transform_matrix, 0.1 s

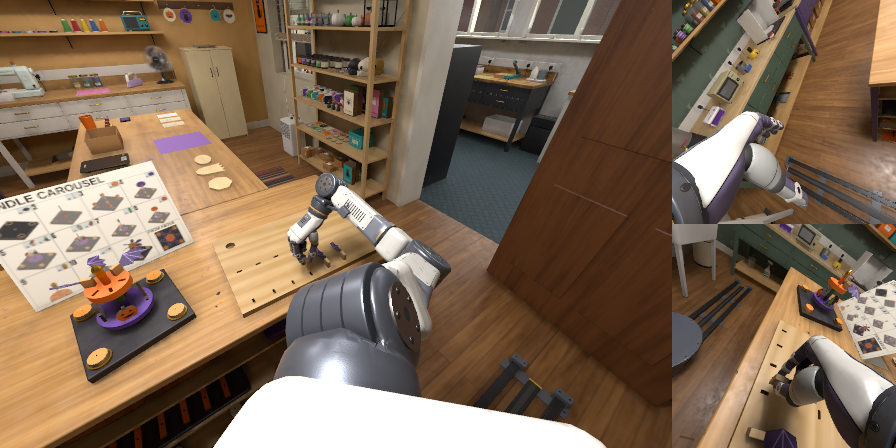R 239 -614 80, -6 13 -99, 79 61 3, 0, tips 15 36 124, 16 56 125, 6 44 67, -10 40 59, -21 40 54. L 554 313 302, 0 0 -100, -100 0 0, 96, tips 15 12 123, 21 -106 124, 4 -106 125, -13 -107 122, -28 -104 102. Base. Head -81 37. Camera 64 -86 630, 13 -78 -61, -99 -16 0
right matrix: -0.611 0.789 -0.062 0.239 0.779 0.614 0.129 -0.614 0.140 0.031 -0.990 0.080; gripper: 0.000; thumb: 0.015 0.036 0.124; index: 0.016 0.056 0.125; middle: 0.006 0.044 0.067; ring: -0.010 0.040 0.059; little: -0.021 0.040 0.054
left matrix: 0.000 -1.000 0.001 0.554 -1.000 0.000 0.000 0.313 0.000 -0.001 -1.000 0.302; gripper: 0.096; thumb: 0.015 0.012 0.123; index: 0.021 -0.106 0.124; middle: 0.004 -0.106 0.125; ring: -0.013 -0.107 0.122; little: -0.028 -0.104 0.102
base: 0.000 0.000 0.000
head: -1.408 0.651

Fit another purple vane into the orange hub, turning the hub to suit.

right matrix: -0.534 0.844 -0.050 0.285 0.833 0.535 0.143 -0.591 0.148 0.034 -0.988 0.105; thumb: 0.017 0.049 0.120; index: 0.018 0.044 0.121; middle: 0.006 0.044 0.064; ring: -0.010 0.041 0.056; little: -0.021 0.041 0.052
left matrix: 0.000 -1.000 0.000 0.555 -1.000 0.000 0.000 0.313 0.000 0.000 -1.000 0.301
head: -1.406 0.652
